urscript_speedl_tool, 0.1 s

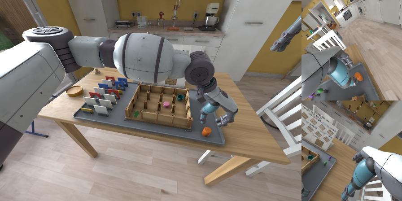R 449 109 345, 0 100 0, 21 0 98, 119, tips 21 -14 152, 30 130 154, 6 130 155. L 260 363 271, 2 100 0, -99 2 14, 42, tips 22 -27 154, 30 -89 154, 6 -89 154. Base. Head 12 42. Camera 477, 0 67 74, 100 0 0

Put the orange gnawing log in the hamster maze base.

speedl(in_tool([0.000, 0.000, 0.000, 0.00, 0.00, 0.00]), a=5) # right
rq_move(0) # right
set_thumb([0.000, 0.000, 0.000]) # right
set_index([0.000, 0.000, 0.000]) # right
set_middle([0.000, 0.000, 0.000]) # right
speedl(in_tool([0.005, -0.003, 0.089, -0.07, 0.01, 0.05]), a=5) # left
rq_move(166) # left
set_thumb([0.000, 0.000, 0.000]) # left
set_index([0.000, 0.000, 0.000]) # left
set_middle([0.000, 0.000, 0.000]) # left
set_base([0.000, 0.000, 0.00])
set_head([0.00, 0.00])
